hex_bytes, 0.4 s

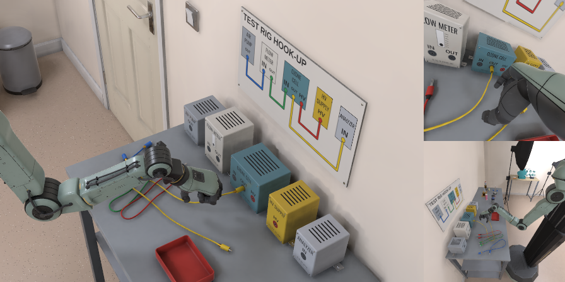R -22 1291 1185, -2 98 18, 99 0 12, 47, tips 20 11 149, 20 102 150, 8 52 89, -13 48 79. Base. Camera 1366, 0 67 74, 100 -1 0

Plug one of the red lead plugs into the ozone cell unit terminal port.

A7970984B6FA876D1397B800800800800800800800800800800800800800800800
